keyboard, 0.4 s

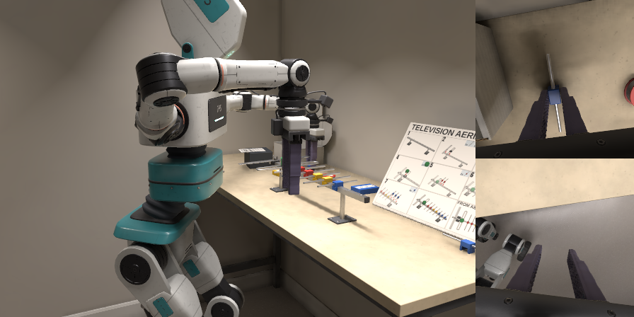R 120 273 960, 0 100 0, 13 0 -99, 46. L 316 425 1828, 0 100 0, 40 0 -92, 21. Base. Camera 452, 0 21 98, 100 1 0

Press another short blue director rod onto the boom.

L> r12 x21
